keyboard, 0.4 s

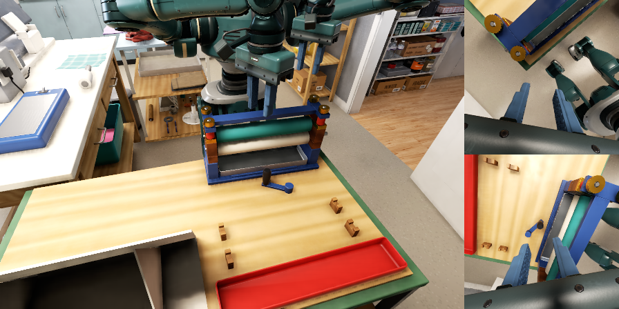R 59 272 469, 1 100 0, -66 1 75, 34. L 210 273 683, 0 100 0, -77 0 64, 36. Base. Camera 548, 0 66 75, 100 1 0

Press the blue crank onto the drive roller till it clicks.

L> a1 r4 s9 i2 q5 l1
